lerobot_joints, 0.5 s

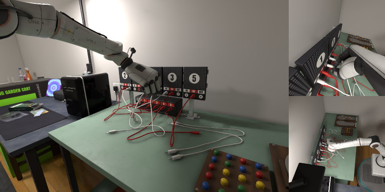R joints -11 32 73 -68 79 102, 807 -29 905, 42 1 -91, 0 -100 0, 0, tips 30 58 176, 29 77 177, 9 62 104, -14 58 93, -30 56 83. Torso joints 328. Base. Camera 224 -402 1097, 77 58 -28, 59 -81 -6
{"j1.pos": -10.6, "j2.pos": 32.1, "j3.pos": 72.5, "j4.pos": -68.1, "j5.pos": 78.7, "j6.pos": 102.2, "grip.pos": 0, "thumb_x.pos": 29.6, "thumb_y.pos": 58.2, "thumb_z.pos": 175.8, "index_x.pos": 29.3, "index_y.pos": 76.8, "index_z.pos": 177.2, "middle_x.pos": 8.9, "middle_y.pos": 62.2, "middle_z.pos": 104.5, "ring_x.pos": -14.1, "ring_y.pos": 58.0, "ring_z.pos": 93.0, "little_x.pos": -30.3, "little_y.pos": 55.8, "little_z.pos": 83.4, "t1.pos": 327.9, "forward.pos": 0.0, "left.pos": 0.0, "turn_left.pos": 0.0}

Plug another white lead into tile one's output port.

{"j1.pos": -11.0, "j2.pos": 32.4, "j3.pos": 71.2, "j4.pos": -68.3, "j5.pos": 79.9, "j6.pos": 101.5, "grip.pos": 0, "thumb_x.pos": 31.7, "thumb_y.pos": 65.8, "thumb_z.pos": 173.7, "index_x.pos": 28.3, "index_y.pos": 60.0, "index_z.pos": 169.5, "middle_x.pos": 8.9, "middle_y.pos": 62.5, "middle_z.pos": 104.1, "ring_x.pos": -14.1, "ring_y.pos": 58.0, "ring_z.pos": 93.0, "little_x.pos": -30.6, "little_y.pos": 56.0, "little_z.pos": 83.1, "t1.pos": 328.0, "forward.pos": 0.0, "left.pos": -0.2, "turn_left.pos": -0.1}
